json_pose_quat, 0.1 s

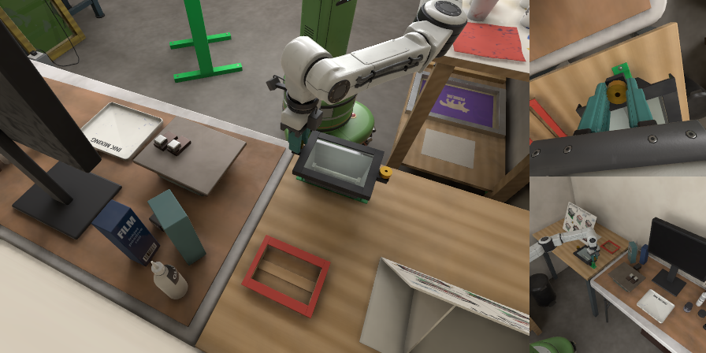R 498 -631 131, 0 0 -100, -34 94 0, 25. Base. Camera 872 -969 692, -49 31 -81, 56 83 -3
{"arm": {"position": [0.498, -0.631, 0.131], "rotation": [0.001, -0.175, 0.985, 0.001], "gripper": 0.025}, "base": [0.000, 0.000, 0.000]}

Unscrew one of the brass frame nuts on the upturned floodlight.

{"arm": {"position": [0.497, -0.630, 0.132], "rotation": [0.001, -0.412, 0.911, 0.001], "gripper": 0.040}}
